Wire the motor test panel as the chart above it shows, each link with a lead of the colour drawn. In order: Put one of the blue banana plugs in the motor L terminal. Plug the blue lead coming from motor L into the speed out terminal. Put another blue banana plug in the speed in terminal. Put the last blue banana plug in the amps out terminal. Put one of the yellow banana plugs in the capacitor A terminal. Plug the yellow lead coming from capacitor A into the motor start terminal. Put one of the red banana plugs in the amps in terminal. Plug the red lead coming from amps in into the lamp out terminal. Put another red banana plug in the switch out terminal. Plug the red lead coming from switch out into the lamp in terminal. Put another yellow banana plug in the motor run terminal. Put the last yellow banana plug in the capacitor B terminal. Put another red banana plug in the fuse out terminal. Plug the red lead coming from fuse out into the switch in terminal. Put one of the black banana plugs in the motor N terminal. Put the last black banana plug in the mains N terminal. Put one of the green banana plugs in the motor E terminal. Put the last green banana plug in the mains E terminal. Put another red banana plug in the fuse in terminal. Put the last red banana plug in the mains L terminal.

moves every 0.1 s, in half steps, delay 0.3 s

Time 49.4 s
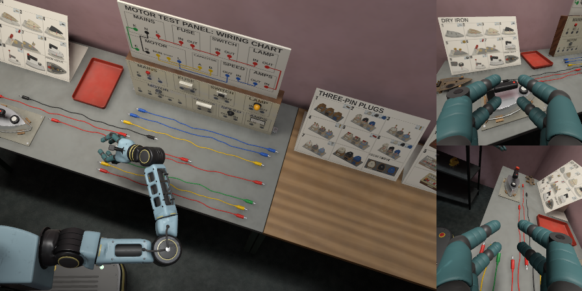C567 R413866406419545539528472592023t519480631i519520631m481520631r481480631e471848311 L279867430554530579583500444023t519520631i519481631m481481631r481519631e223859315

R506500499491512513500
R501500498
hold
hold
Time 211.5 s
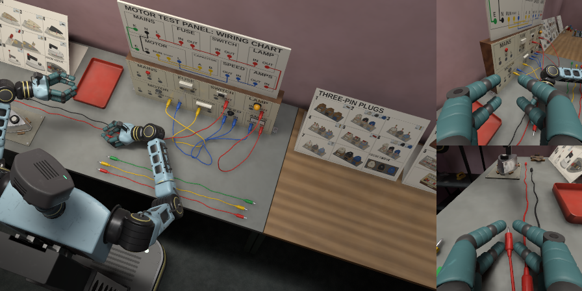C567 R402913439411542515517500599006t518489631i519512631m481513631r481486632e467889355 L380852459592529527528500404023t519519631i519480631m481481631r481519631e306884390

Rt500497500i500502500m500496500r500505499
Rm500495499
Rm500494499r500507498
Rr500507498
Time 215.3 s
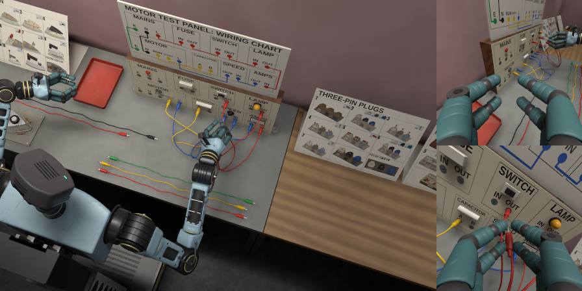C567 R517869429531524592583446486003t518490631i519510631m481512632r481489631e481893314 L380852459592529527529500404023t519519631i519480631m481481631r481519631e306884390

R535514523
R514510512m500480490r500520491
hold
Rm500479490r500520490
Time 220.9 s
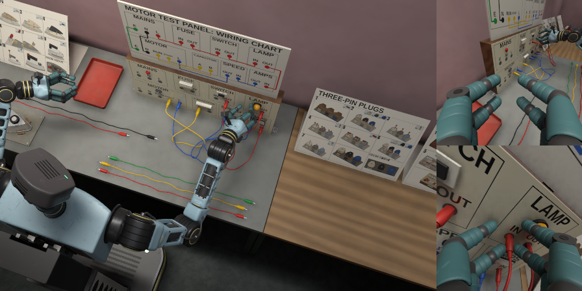C567 R539871446547524585576441474032t518476631i519525631m481513626r481488626e484890336 L380852459592529527529500404023t519519631i519480631m481481631r481519631e306884390

R497498491t500502500m500507504r500494503 L524518489
R490494479m500509504r500492504e502502482 L549538484
R478486464500498500500m500509503r500491504 L568554480
R456472440501492503500r500492503 L576562476
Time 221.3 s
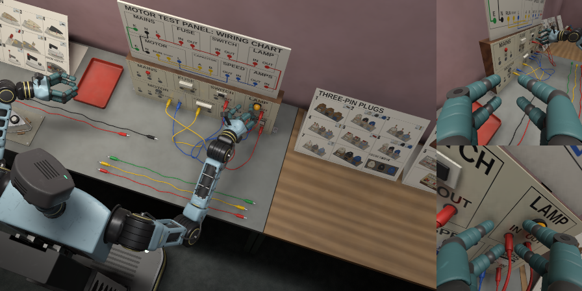C567 R539871446548523585576441473038t518472632i519526631m481516627r481485626e483890336 L381852458592529527528500404023t519519631i519480631m481481631r481519631e306884389

R435464421500482507500 L573558474500502500500
R414466417501468513500 L556544477
R401474425500456519500 L537532484
R389484439498446521500 L520516492
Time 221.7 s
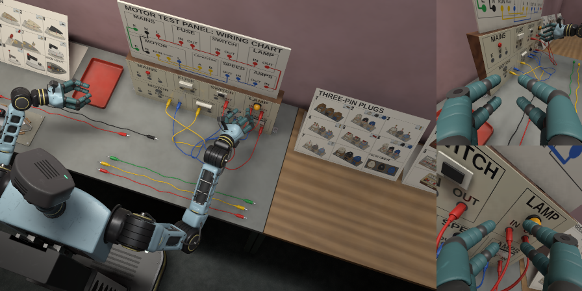C567 R534868439546524586577441475037t518473631i519526631m481525631r481476631e483891331 L392862456592529527528500404023t519519631i519480631m481481631r481519631e309888386

R381494448496444521500
R374504455495442523500
R370512457493444522500 L498500499
R367518462491444521500
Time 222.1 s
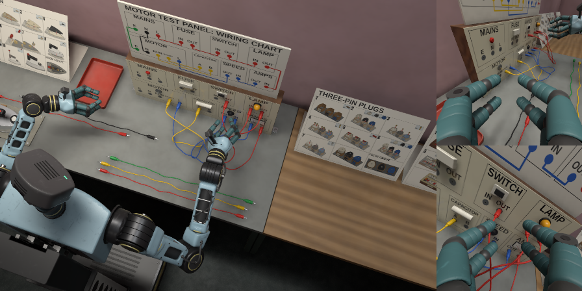C567 R520865427525527593585448492037t518473631i519527631m481526631r481474631e486890314 L399867453592529526528500404023t519519631i519480631m481481631r481519631e312890384

R364522466490446519500
R363526472488448518500
R361530475488448518500
R360534477486450517500
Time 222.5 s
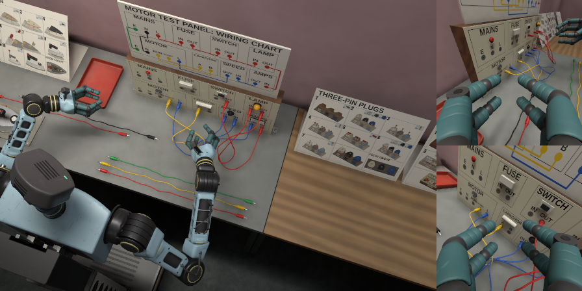C567 R494867419487532594588461526037t518473631i519527631m481526631r481474631e486887304 L399867453592529526528500404023t519519631i519480631m481481631r481519631e312890384

R358536476486450515500
R357540478484452513500
R357544480485454512500
R356546482485456512500
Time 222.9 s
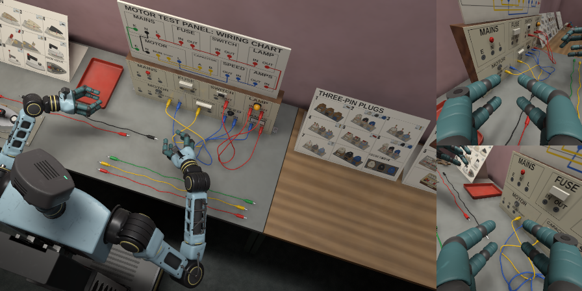C567 R470873415457536583580473553037t518473631i519527631m481526631r481474631e486886301 L399867453592529526528500404023t519519631i519480631m481481631r481519631e312890384

R358550483485456509500t500506500i500495500m500496500r500505500e490520544
R357554485483456508500
R358558486483456508500t500506500i500495500m500496500r500505500
R360566487484458506500i500496500m500496500r500503500
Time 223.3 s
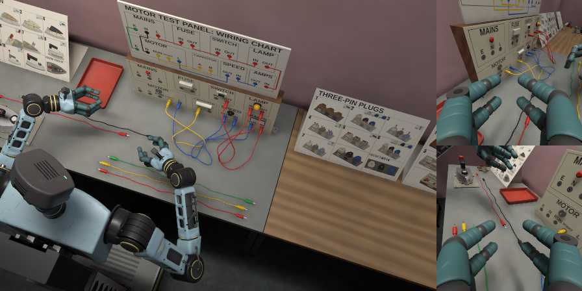C567 R445880411435539565565483574037t518473631i519526631m481526631r481474631e486887304 L399867453592529526528500404023t519519631i519480631m481481631r481519631e312890384

R366572489485460505500t500507498i500490497m500491498r500509497
R381578491486466503500t500501500i500498500m500498500r500501500
R402578493489472502500
R434566495m500502501
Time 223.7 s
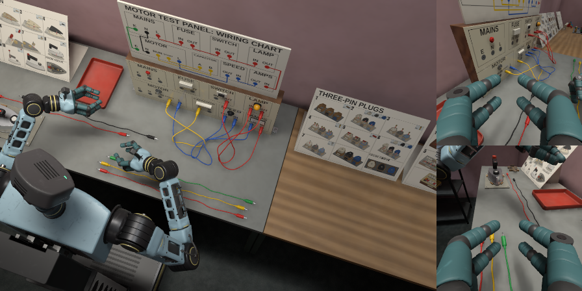C567 R420891409420541543545494589024t518480631i519521631m481521631r481479631e483892313 L399867453592529526528500404023t519519631i519480631m481481631r481519631e312890384

R460550495
R482528498498498499500
hold
hold
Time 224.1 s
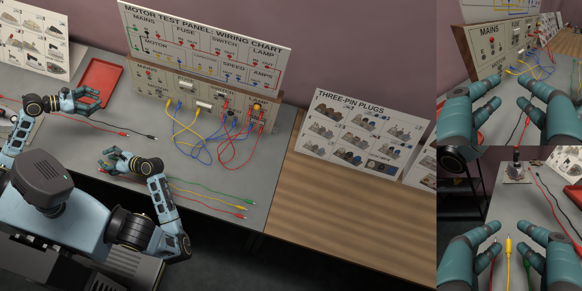C567 R404904408414542528531500595021t518481631i519519631m481519631r481481631e476895321 L399867453592529526528500404023t519519631i519480631m481481631r481519631e312890384

hold
R501500498
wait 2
L501498498
R501500498 L502498497
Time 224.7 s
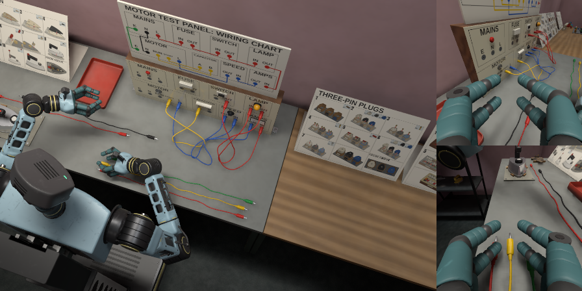C567 R403906408414543528531500595022t518481631i519519631m481519631r481481631e475896321 L399867453592529526528500404023t519519631i519480631m481481631r481519631e312890384

hold
hold
L501500498
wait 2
R498508499t500503499i500496499m500497499r500504499
R496518499t500510497i500486496m500487496r500513496
R494526501502500501500t500504499i500494499m500495499r500506499
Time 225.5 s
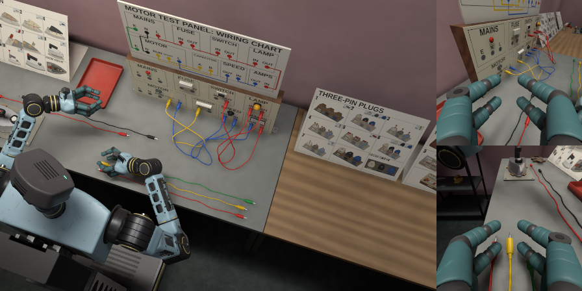C567 R403907408414543528531500595022t518481631i519519631m481519631r481481631e475896321 L399867453592529526528500404023t519519631i519480631m481481631r481519631e313891384

R497528501t500510496i500485494m500485494r500515494
R498526499t500496502i500506502m500505502r500495502
R499518497
R501512498m500509504r500490504
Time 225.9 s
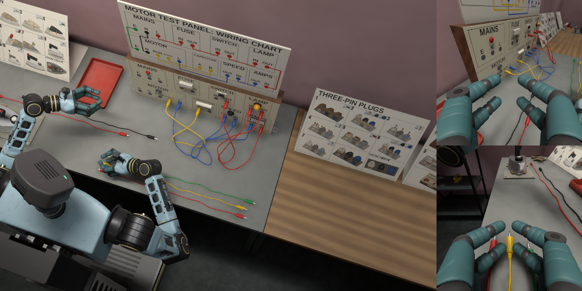C567 R402910408414542528531500595007t518487630i519511629m481512629r481488629e474896321 L399867453592529526528500404023t519519631i519480631m481481631r481519631e313891384

Rm500507503r500493503
Rt500505500i500496500m500500502r500502501
Ri500496500m500498501r500505500
R500506500t500506500i500495500m500497501r500506500
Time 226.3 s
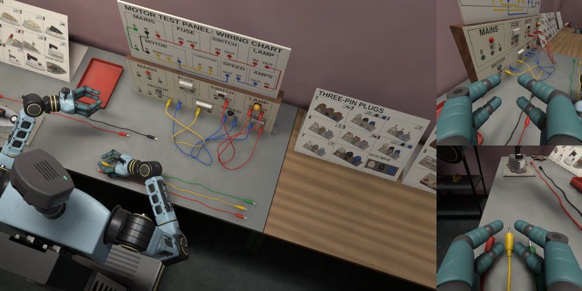C567 R402912408414542528531499595014t518484631i519515630m481513630r481485630e474896320 L399867453592529526528500404023t519519631i519480631m481481631r481519631e313890384

Rt500506500i500496501m500499501
Rt500505500i500496501m500502501r500501500
Rt500506500i500495500r500501499
Rt500498500i500499500m500498500r500505499
